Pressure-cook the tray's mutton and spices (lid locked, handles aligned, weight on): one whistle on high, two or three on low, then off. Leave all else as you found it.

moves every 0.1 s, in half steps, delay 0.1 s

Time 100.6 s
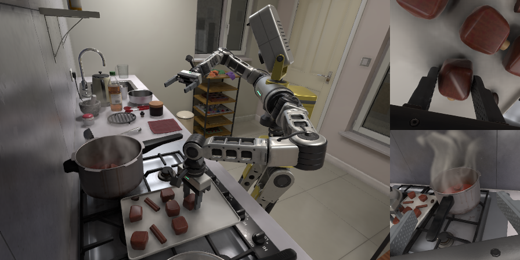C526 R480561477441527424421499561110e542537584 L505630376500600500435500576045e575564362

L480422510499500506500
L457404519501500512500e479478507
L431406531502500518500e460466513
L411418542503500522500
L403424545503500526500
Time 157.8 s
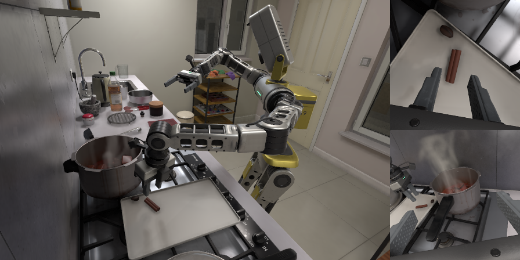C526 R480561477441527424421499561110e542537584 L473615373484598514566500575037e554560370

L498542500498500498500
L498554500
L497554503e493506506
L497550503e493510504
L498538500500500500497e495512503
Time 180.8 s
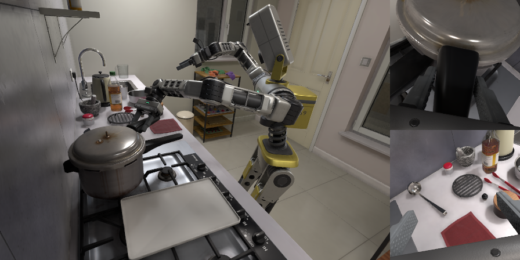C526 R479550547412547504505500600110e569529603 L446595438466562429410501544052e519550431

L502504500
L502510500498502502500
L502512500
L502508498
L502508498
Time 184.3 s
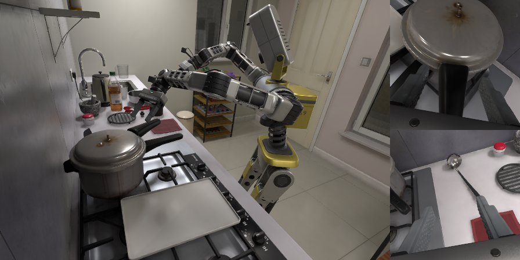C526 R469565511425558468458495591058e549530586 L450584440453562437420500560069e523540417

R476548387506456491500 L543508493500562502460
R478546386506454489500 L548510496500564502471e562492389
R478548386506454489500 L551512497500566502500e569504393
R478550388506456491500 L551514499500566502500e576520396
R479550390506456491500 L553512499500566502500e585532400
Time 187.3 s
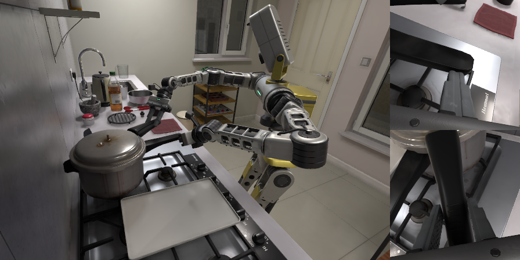C526 R456599458469572438410500545034e525560541 L490607441447556563577501564000e575563362

L478500531500490498500e459494511
L474502532500490500500
L470500533500488500500
L467500536500488500500
L464500534500488500500
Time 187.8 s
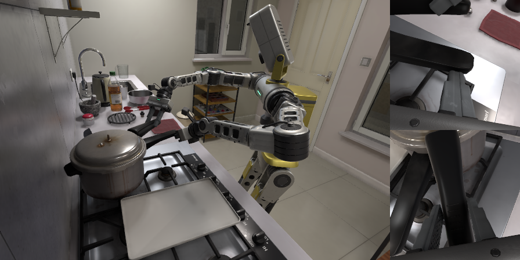C526 R456599458470572437410500544034e525560541 L484607451441556557570500572000e561560367

L464500532502488500500
L464500532502486500500
R500502498 L462500531500486502500
L461500529500488502500
L462500524500490500500e456498532
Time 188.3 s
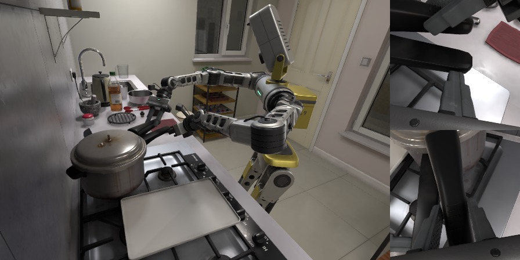C526 R455599458470572437410500543034e525561541 L475607459434556550561500579000e549561373

L462500522500490500500e461496529
L463500520500490500500
L466500515498490500500
L470500513498492500500
L473500510500494500500
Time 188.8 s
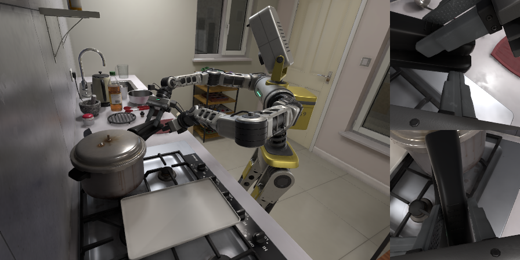C526 R455599459470572437410500543034e526561541 L467607465430556544554500584000e541561380

L483500506500496502500
L490502502
hold
hold
hold
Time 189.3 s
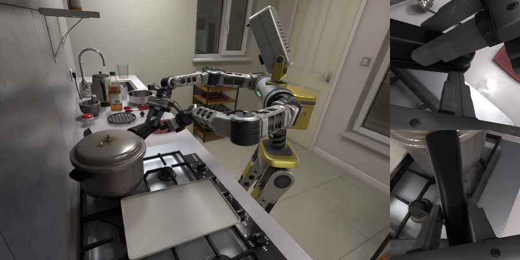C526 R455599459470572437410500544034e526561541 L466607466429556543552500586000e540562381

hold
hold
hold
hold
hold
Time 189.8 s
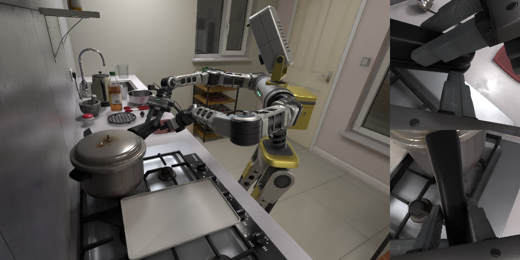C526 R455599459470572437410500544034e526561541 L466607466429556543552500586000e540562381

hold
hold
hold
hold
hold
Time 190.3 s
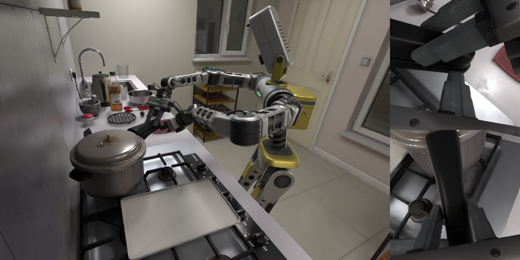C526 R455599459470572437410500544034e526561541 L466607466429556543552500586000e540562381

hold
hold
hold
hold
hold
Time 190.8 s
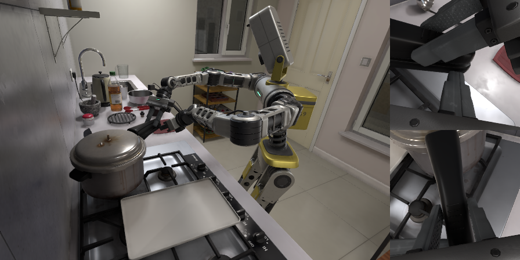C526 R455599459470572437410500544034e526561541 L466607466429556543552500586000e540562381

hold
hold
hold
hold
hold
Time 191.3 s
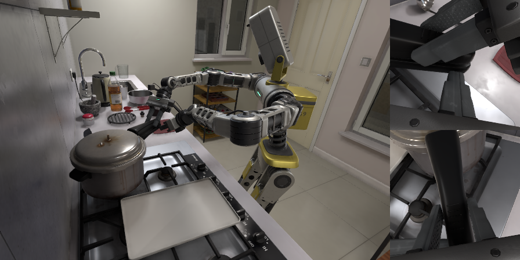C526 R455599459470572437410500544034e526561541 L466607466429556543552500586000e540562381

hold
hold
hold
hold
hold
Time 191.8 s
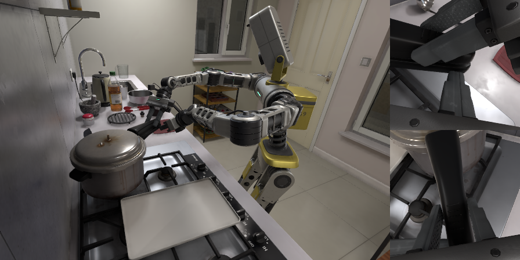C526 R455599459470572437410500544034e526561541 L466607466429556543552500586000e540562381

hold
hold
hold
hold
hold
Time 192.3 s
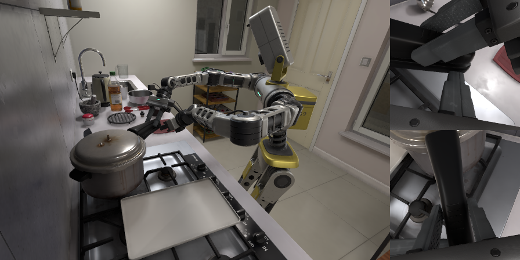C526 R455599459470572437410500544034e526561541 L466607466429556543552500586000e540562381

hold
hold
hold
hold
hold
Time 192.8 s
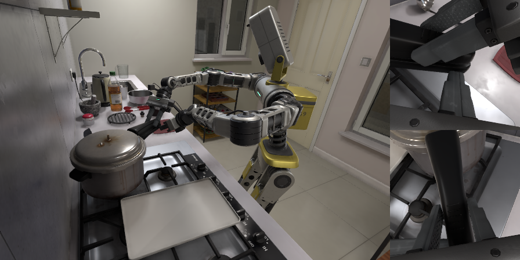C526 R455599459470572437410500544034e526561541 L466607466429556543552500586000e540562381

hold
hold
hold
hold
hold
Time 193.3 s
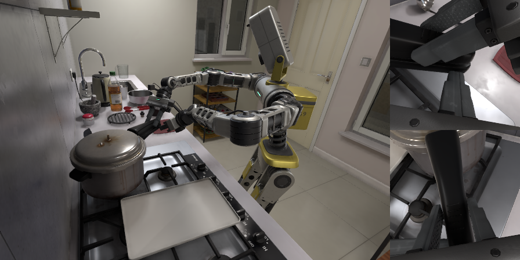C526 R455599459470572437410500544034e526561541 L466607466429556543552500586000e540562381

hold
hold
hold
hold
hold
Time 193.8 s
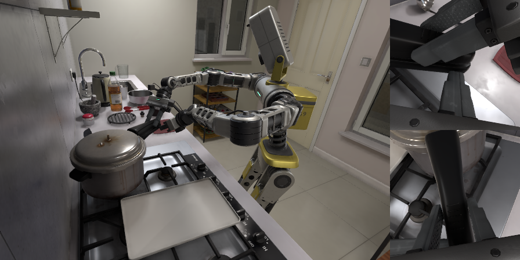C526 R455599459470572437410500544034e526561541 L466607466429556543552500586000e540562381

L495500497
L506498489
R503502495502502500524 L520492477500502500540
L539480453500508500540
R500502498500502500500 L547470431500514502540
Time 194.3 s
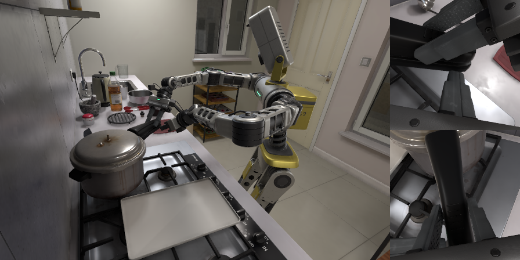C526 R455600458469572438410500544043e526561541 L467606464429556543552500585006e542561379

L539464426503518503540e589482448
L528466431503520503540e580484462
R500494502 L520466432503520503533
R501478504 L518466433503520503500
R502464508 L521466434503520503500
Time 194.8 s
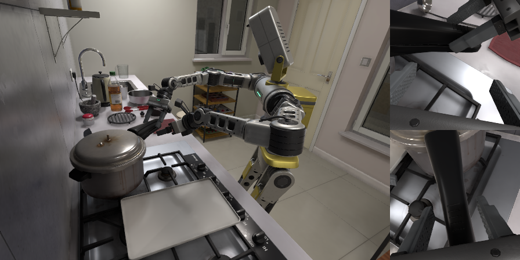C526 R456599458469572438411500545058e526560542 L477596443436552556566500575110e568560364

R501452524500506500500 L519470445502518502500
R496438548500518500500 L514478460500514502500
R484452579498534502500 L508488480500508502500
R475484605498550502500 L503496493
R471508621498558500500 L500500500
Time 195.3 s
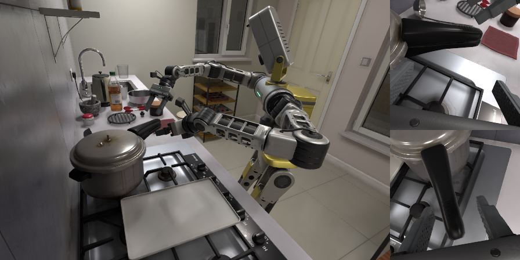C526 R454587472456571445421499561058e528548557 L480590431442550565575500567110e575564362

R469512625498560500512
R468514628498562500500
R468518628498564502500
R466522626498564502500e517472521
R465524624498564500500e510482510
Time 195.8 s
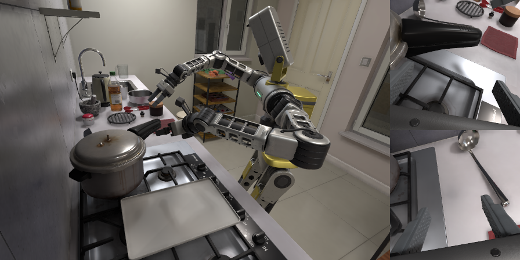C526 R446591507432569477467499594070e535538569 L480590432442550565575500567110e575563362

R463526624500564500500
R463530624500566500500
R465532624500566500500e487532499
R467532622500566502500e484540493
R472530616500562502500
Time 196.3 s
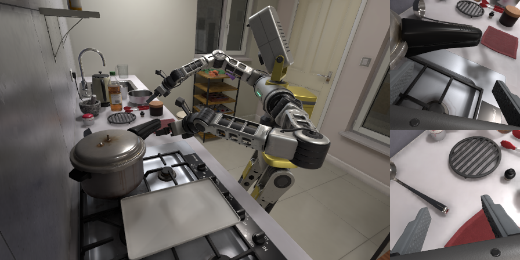C526 R438598541430569520528500596070e533543569 L480590432442550565575500567110e575563362

R475526603500554502500
R482520578500542500500
R488514548500526500500
R495506524502514500500
hold
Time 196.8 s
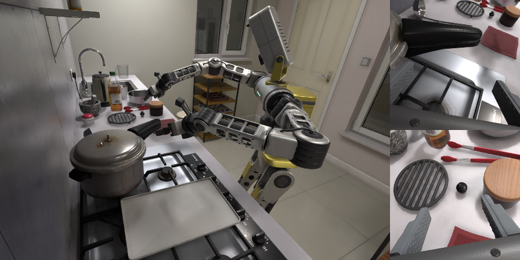C526 R433604563443568546563500578070e529551564 L480590432442550565575500567110e575563362

R500500500500500500500
hold
hold
hold
hold
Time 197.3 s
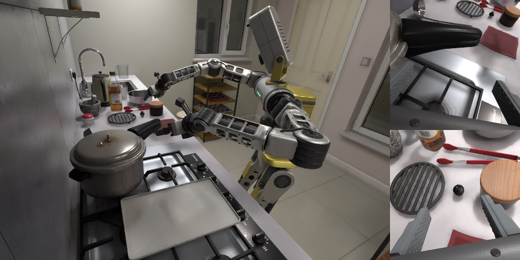C526 R433604563444568546564500577070e529551564 L480590432442550565575500567110e575563362

L500502500
hold
hold
hold
hold
